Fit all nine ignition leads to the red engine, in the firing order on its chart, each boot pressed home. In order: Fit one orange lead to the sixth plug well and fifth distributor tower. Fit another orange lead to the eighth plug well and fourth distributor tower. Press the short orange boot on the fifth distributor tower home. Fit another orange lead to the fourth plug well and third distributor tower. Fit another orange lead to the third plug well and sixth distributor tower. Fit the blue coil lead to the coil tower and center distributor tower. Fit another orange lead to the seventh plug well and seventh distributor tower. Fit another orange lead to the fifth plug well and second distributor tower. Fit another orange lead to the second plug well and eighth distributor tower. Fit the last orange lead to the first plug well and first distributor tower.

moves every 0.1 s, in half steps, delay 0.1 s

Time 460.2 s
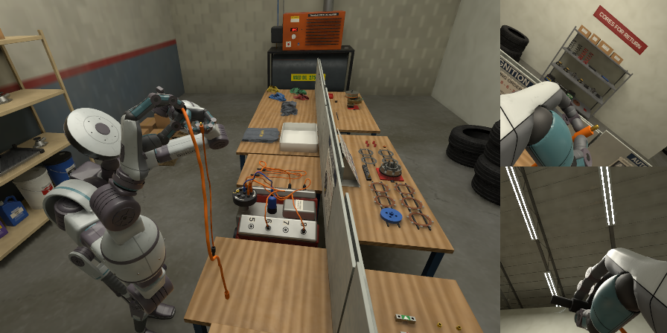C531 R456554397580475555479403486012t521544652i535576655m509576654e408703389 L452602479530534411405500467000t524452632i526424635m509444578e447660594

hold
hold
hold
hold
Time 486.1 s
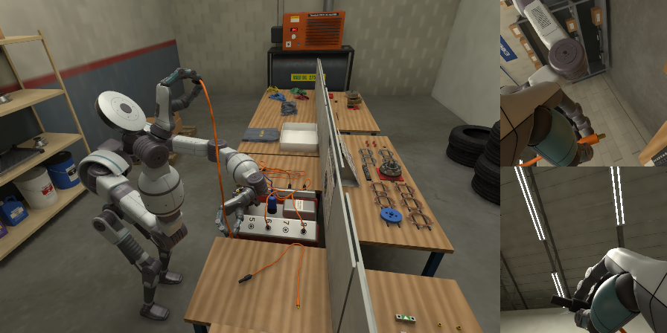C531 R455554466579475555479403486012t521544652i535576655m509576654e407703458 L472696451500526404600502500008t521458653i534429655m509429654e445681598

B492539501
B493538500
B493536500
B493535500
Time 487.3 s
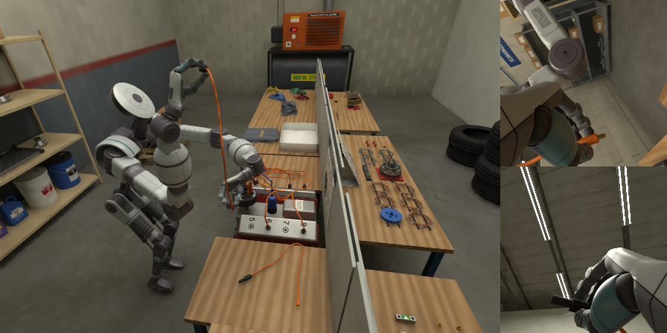C531 R454554507579475555479403486012t521544652i535576655m509576654e406703498 L472696491500526404600502500008t521458653i534429655m509429654e444681638

B497513501
B498510500
B498508500
hold
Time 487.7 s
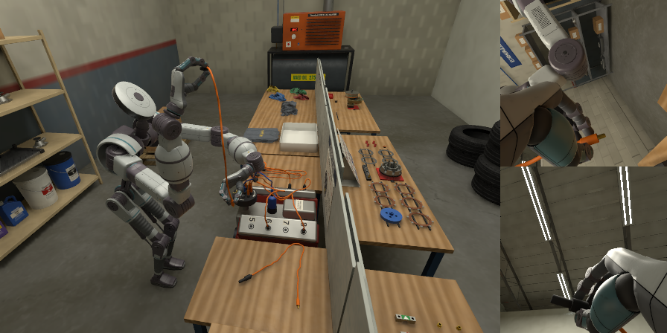C531 R454554512579475556479403486012t521544652i535576655m509576654e406703503 L472696496500526404600502501008t521458653i534429655m509429654e444681643

hold
hold
hold
hold
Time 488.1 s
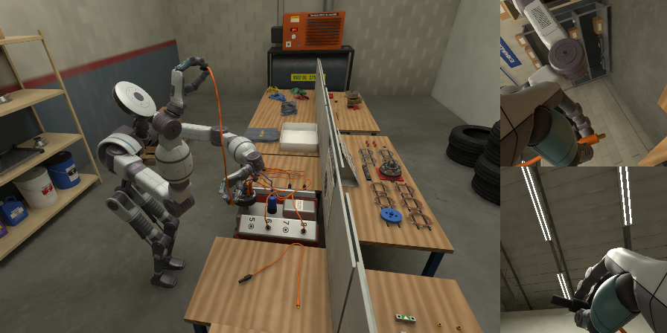C531 R454554512579475556479403485012t521544652i535576655m509576654e406703504 L471696496500526404600502501008t521458653i534429655m509429654e444681643

hold
hold
hold
hold
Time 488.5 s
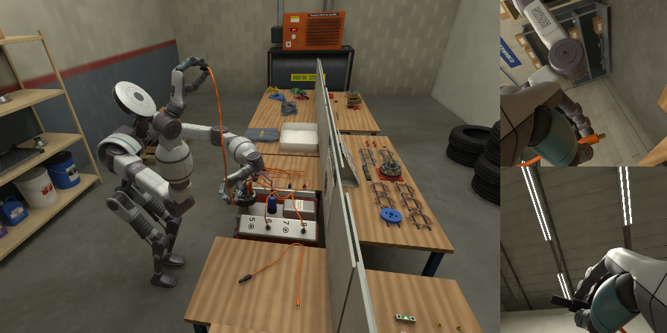C531 R454554512579475556479403486012t521544652i535576655m509576654e406703504 L472696496500526404600502501008t521458653i534429655m509429654e444681643

hold
R512526490490498502500t504530488i496480493 Lt503480493i497512496m499509496
R523556483478494505500t504528490i496482494m499487495 Lt503476492i497513495m499511495
R533578473470490507500t504526490m499488495e483514483 Li497514495
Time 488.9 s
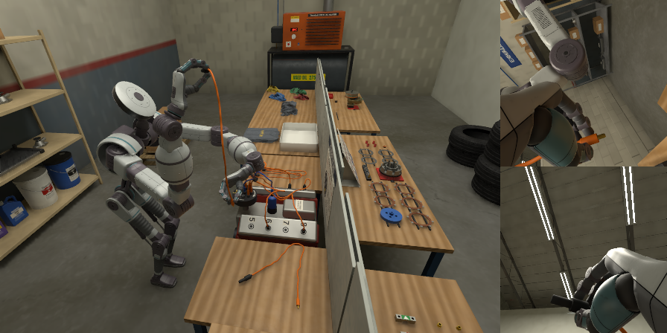C531 R456559511579480559481402492012t521543652i534576655m509576654e404705502 L471696497500526404600502501008t521457653i534429655m509429654e444681643

R535586469466488507500t504526491i497483494e485506483
R537592469464488509500t503525491m500489496e483502479
R539592473464490509500m500490496e481496475 L500498504500498500500
R539590473462490509500t503524491e483488475 L495488520494490500500
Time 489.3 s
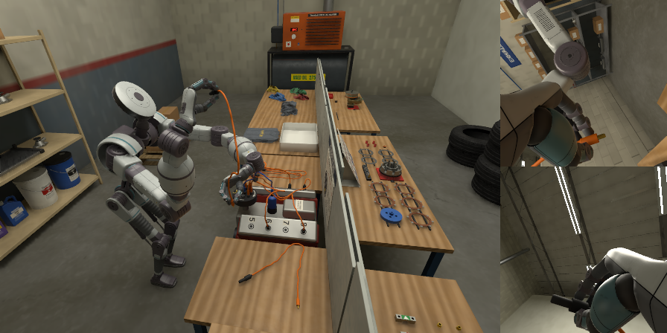C531 R464579505574500567486402515013t521543653i534576655m509575654e401706498 L472696496501527404600502501007t521457653i534430655m509430654e444681644

R537590475462488509500i497484495e483482473 L491478540490482502500
R539590477462488507500e485480475 L488472560486474504500
R541590481464486503500t503524492e491476482 L486464570484470503500
R539586481464484499500e498470490 L484468573482468503500
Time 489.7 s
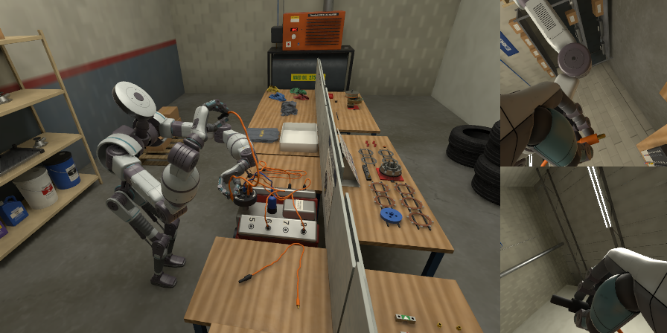C531 R472600500568520571486409539013t521543653i534576656m509575654e399702494 L470690507518518403598504519007t521457653i534430655m509430654e448684667

R537584485466484495500 L482474573482466503500
R536582487468482489500 L481490575484466503500
R534580487468480487500 L483496577486466504500
R534578489468480487500 L483502577488466506500
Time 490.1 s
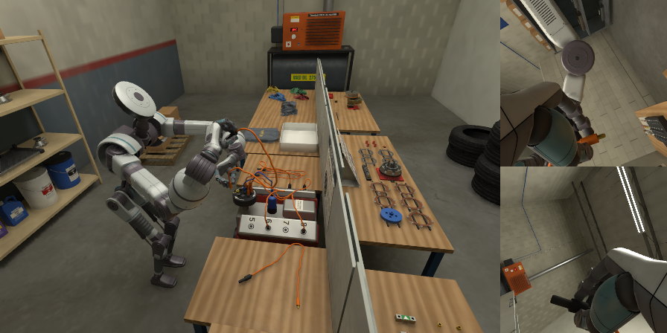C531 R478616497561530573475420554013t521542653i534576656m509575654e399698493 L468687520539510408591509540007t521457653i534430655m509429654e448688686

R534576491470480487500 L481502575490466506500
R534576491470480487500e498444488 L481504575492466506500
R534576491468482487500e491438480 L483502575492466506500
R536580489468484487500e487436482 L484502573494466506500
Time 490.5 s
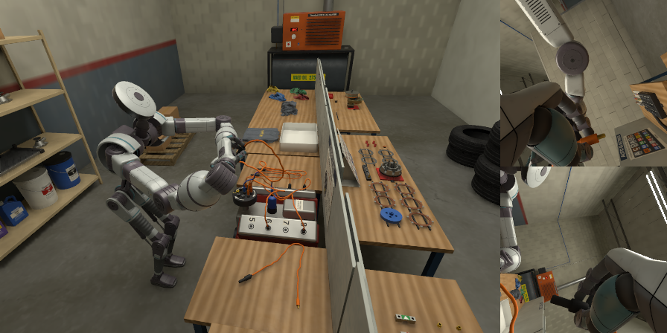C531 R487635495553541574456438565013t521542653i534576656m509575654e400685491 L465687539563506423576517563007t521457653i534430655m509429654e443687710

R540588493470488485500e490448486 L482502571496464508500
R544590497476500485500e492486486 L484500573496464508500
R550594506480512487500 L486504572498464508500
R554596512488524490500 L488514566500464508500
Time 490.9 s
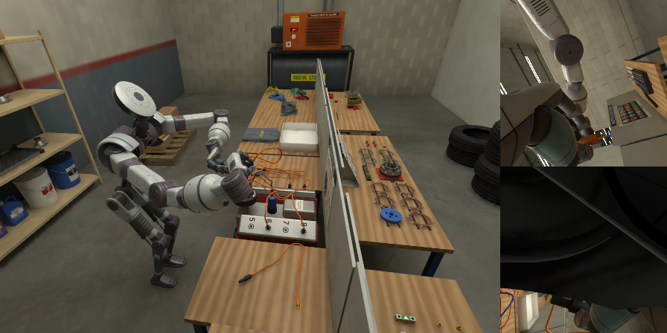C531 R496655494556547568449455573013t520542653i534575656m509575654e398682489 L462688556581508441556523580007t521457653i534430655m509429654e440679722

R555592518494530490500 L488522558502462510500
R555592518496536490500 L490542546504462510500
R553586520498536488500 L493554534504464510500e509512474
R545576518500532490500 L493568528506464510500
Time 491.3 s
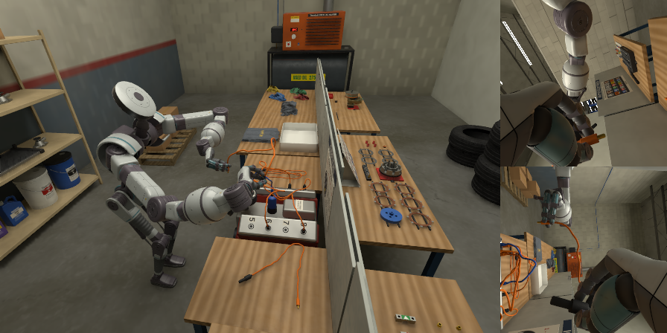C531 R508674498573545551464462585013t520542653i534575656m509575654e391703487 L460696567592515465531525592007t521457653i534430655m509429654e440679722

R539562517500526492500 L493570524508464510500
R535556519502526492500 L495570524510464512500e516532445
R535558527506526492500 L495570522510464512500e516532443
R541570533510530494500 L495570522512464512500e516534441
